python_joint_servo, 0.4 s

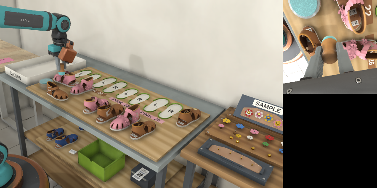R joints -8 -15 118 1 78 94, 488 63 145, -1 1 -100, 100 6 -1, 24. Base. Camera -169 -1122 675, 65 61 -45, 71 -71 7
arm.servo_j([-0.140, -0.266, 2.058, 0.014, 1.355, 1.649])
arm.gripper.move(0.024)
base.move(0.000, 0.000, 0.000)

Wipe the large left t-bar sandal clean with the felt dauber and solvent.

arm.servo_j([0.109, -0.163, 1.970, 0.002, 1.336, 1.404])
arm.gripper.move(0.000)
